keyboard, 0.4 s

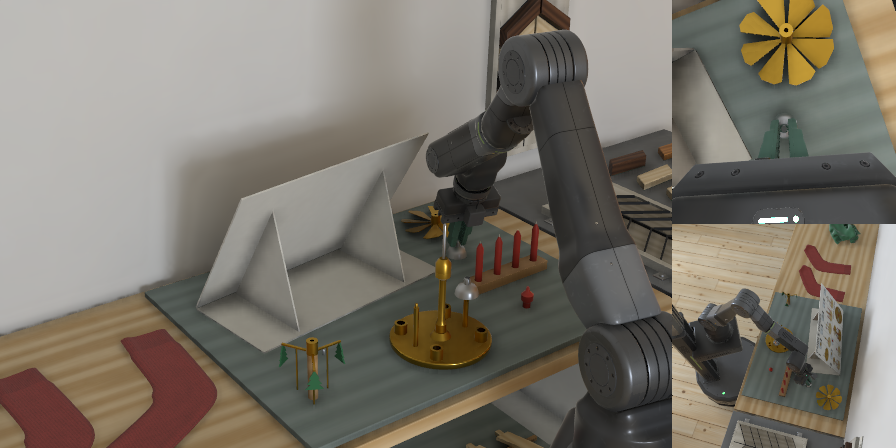R 225 939 1853, -12 94 32, 94 0 33, 11. Camera 1806, 0 44 90, 100 1 0

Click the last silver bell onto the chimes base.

> a12 r33 s12 e1 x11
